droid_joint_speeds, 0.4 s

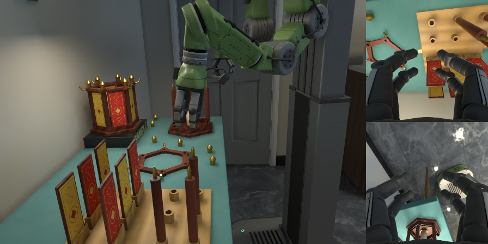R joints 81 -13 70 52 126 140 -109, 152 -615 191, 0 0 -100, -90 43 0, 51, tips 18 -33 147, 18 33 147, -18 32 146, -18 -32 146. L joints 34 -30 74 75 128 149 -16, 407 375 231, 16 -5 -98, 25 97 -1, 31, tips 18 24 146, 18 -24 147, -18 -24 147, -18 24 146. Torso joints 824. Base. Camera 422 1071 455, 0 -95 -31, -100 2 -6

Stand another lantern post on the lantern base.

[0.00, 0.00, 0.00, 0.00, 0.00, 0.00, 0.00, 0.60, 0.000, 0.000, 0.000, 0.000, 0.000, 0.000, 0.000, 0.000, 0.000, 0.000, 0.000, 0.000, 0.54, 0.47, -0.21, -0.34, 0.16, -0.13, -0.17, 0.75, 0.000, 0.000, 0.000, 0.000, 0.000, 0.000, 0.000, 0.000, 0.000, 0.000, 0.000, 0.000, 0.000, 0.000, 0.000, 0.000]
